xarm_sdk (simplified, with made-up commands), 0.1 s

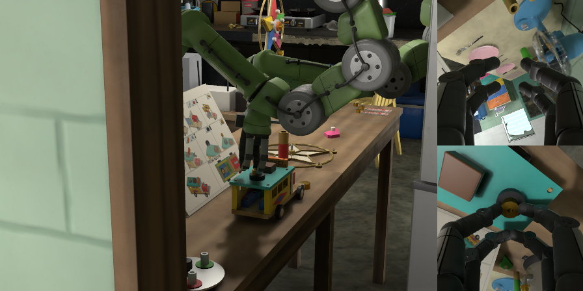R 385 94 136, 8 9 -99, -74 67 -1, 18, tips 18 -16 145, 18 18 146, -18 5 141, -18 -5 141. L 574 340 323, 68 20 -71, 13 92 38, 25, tips 18 20 147, 18 -21 147, -18 -20 146, -18 20 147. Base. Camera -640 1465 677, 61 -74 -27, -77 -63 -1
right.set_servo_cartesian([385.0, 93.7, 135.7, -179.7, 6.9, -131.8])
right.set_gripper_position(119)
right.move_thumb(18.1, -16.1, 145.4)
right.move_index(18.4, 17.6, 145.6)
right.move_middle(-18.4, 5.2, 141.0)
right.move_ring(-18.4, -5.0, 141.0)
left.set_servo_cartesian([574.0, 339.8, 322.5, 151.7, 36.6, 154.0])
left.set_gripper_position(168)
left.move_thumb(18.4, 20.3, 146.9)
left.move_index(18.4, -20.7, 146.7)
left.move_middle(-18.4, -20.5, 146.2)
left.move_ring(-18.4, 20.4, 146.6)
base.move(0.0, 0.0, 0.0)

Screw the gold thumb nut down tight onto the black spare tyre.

right.set_servo_cartesian([385.7, 92.3, 136.1, -179.7, 6.8, -135.3])
right.set_gripper_position(17)
right.move_thumb(18.1, 7.4, 133.8)
right.move_index(18.4, -17.4, 127.6)
right.move_middle(-18.4, -15.6, 130.2)
right.move_ring(-18.4, 15.7, 130.2)
left.set_servo_cartesian([573.9, 339.6, 322.7, 151.6, 36.6, 154.0])
left.set_gripper_position(169)
left.move_thumb(18.4, 20.6, 146.5)
left.move_index(18.4, -21.4, 146.8)
left.move_middle(-18.4, -19.7, 146.2)
left.move_ring(-18.4, 20.4, 146.9)
base.move(-0.1, -0.1, 0.0)
